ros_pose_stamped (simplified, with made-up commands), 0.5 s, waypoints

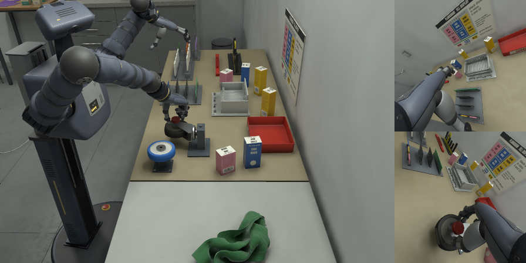R 427 29 118, 0 0 -100, 58 82 0, 43, tips 15 18 124, 24 76 126, 6 76 125, -10 40 66, -21 39 60. L 346 292 301, 0 0 -100, -79 -61 0, 96, tips 15 36 106, 21 -129 107, 4 -130 108, -13 -131 104, -31 -125 83. Base. Camera 776 -1053 801, -20 81 -55, 98 22 -3
right_pose: {position: {x: 0.4269, y: 0.0293, z: 0.1177}, orientation: {x: 0.302, y: 0.953, z: -0.002, w: 0.001}}
right_gripper: {position: 0.0430}
right_thumb: {thumb_x: 0.0155, thumb_y: 0.0178, thumb_z: 0.1244}
right_index: {index_x: 0.0237, index_y: 0.0759, index_z: 0.1259}
right_middle: {middle_x: 0.0065, middle_y: 0.0757, middle_z: 0.1253}
right_ring: {ring_x: -0.0096, ring_y: 0.0398, ring_z: 0.0659}
right_little: {little_x: -0.0211, little_y: 0.0389, little_z: 0.0596}
left_pose: {position: {x: 0.3458, y: 0.2918, z: 0.3012}, orientation: {x: 0.897, y: -0.442, z: -0.001, w: 0.001}}
left_gripper: {position: 0.0960}
left_thumb: {thumb_x: 0.0153, thumb_y: 0.0362, thumb_z: 0.1063}
left_index: {index_x: 0.0211, index_y: -0.1295, index_z: 0.1066}
left_middle: {middle_x: 0.0039, middle_y: -0.1302, middle_z: 0.1078}
left_ring: {ring_x: -0.0127, ring_y: -0.1309, ring_z: 0.1044}
left_little: {little_x: -0.0307, little_y: -0.1250, little_z: 0.0834}
base: {forward: 0.0000, left: 0.0000, turn_left: 0.000}

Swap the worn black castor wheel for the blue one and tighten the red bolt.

right_pose: {position: {x: 0.4277, y: 0.0298, z: 0.1178}, orientation: {x: 0.637, y: 0.771, z: -0.001, w: -0.003}}
right_thumb: {thumb_x: 0.0157, thumb_y: 0.0173, thumb_z: 0.1244}
right_middle: {middle_x: 0.0065, middle_y: 0.0758, middle_z: 0.1254}
right_ring: {ring_x: -0.0097, ring_y: 0.0402, ring_z: 0.0652}
right_little: {little_x: -0.0210, little_y: 0.0388, little_z: 0.0593}
left_pose: {position: {x: 0.3459, y: 0.2919, z: 0.3012}, orientation: {x: 0.897, y: -0.442, z: 0.000, w: 0.001}}
left_thumb: {thumb_x: 0.0152, thumb_y: 0.0368, thumb_z: 0.1067}
left_index: {index_x: 0.0210, index_y: -0.1295, index_z: 0.1066}
left_middle: {middle_x: 0.0039, middle_y: -0.1302, middle_z: 0.1077}
left_ring: {ring_x: -0.0126, ring_y: -0.1307, ring_z: 0.1046}
left_little: {little_x: -0.0305, little_y: -0.1247, little_z: 0.0840}
base: {forward: 0.0001, left: 0.0000, turn_left: 0.000}
